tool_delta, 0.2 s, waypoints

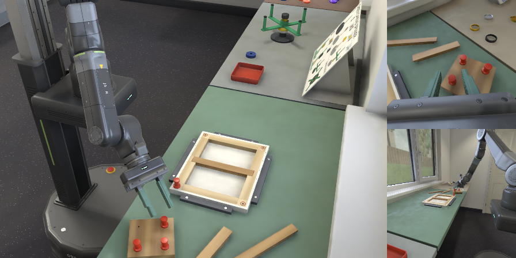R -89 775 683, 45 60 -65, -82 0 -57, 40. Base. Camera 856, 0 61 79, 100 1 0

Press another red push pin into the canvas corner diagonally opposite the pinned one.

R491499515499501500500 B500500500
